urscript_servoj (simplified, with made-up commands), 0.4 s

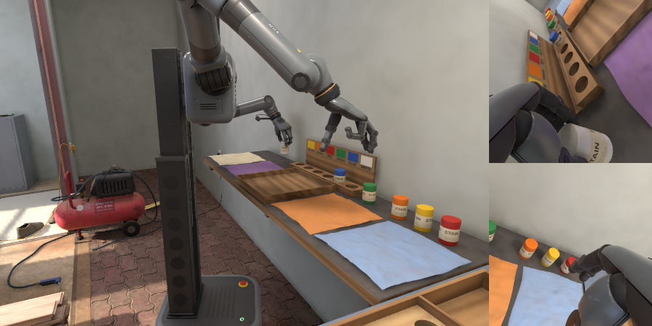R joints 15 138 -52 123 -31 10 151, 442 -415 1057, 0 0 -100, 100 0 0, 96, tips 17 -13 122, 29 106 123, 6 107 125, -13 40 67. L joints -30 40 26 127 77 -75 -68, 374 422 914, 24 13 -96, -49 87 0, 36, tips 16 -18 124, 26 -72 125, 6 -71 125, -13 -42 57. Torso joints 710. Base. Camera 190 -1204 1218, -2 97 -25, 100 2 -1
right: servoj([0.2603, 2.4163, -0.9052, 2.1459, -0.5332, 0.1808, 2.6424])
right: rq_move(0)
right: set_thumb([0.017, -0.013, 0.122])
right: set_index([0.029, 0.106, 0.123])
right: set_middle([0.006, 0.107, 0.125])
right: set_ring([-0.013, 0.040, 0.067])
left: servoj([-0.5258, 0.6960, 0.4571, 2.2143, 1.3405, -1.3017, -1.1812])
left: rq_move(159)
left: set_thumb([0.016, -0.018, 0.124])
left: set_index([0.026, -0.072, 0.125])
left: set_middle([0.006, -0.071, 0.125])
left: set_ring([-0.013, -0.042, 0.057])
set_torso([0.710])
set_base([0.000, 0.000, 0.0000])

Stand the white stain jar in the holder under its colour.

right: servoj([0.2601, 2.4153, -0.9065, 2.1467, -0.5339, 0.1788, 2.6419])
left: servoj([-0.4539, 0.6922, 0.2884, 2.3603, 1.1622, -1.2825, -0.9441])
left: rq_move(197)
left: set_thumb([0.018, -0.038, 0.120])
left: set_index([0.025, -0.061, 0.123])
left: set_middle([0.006, -0.061, 0.122])
set_base([0.000, 0.000, -0.0001])
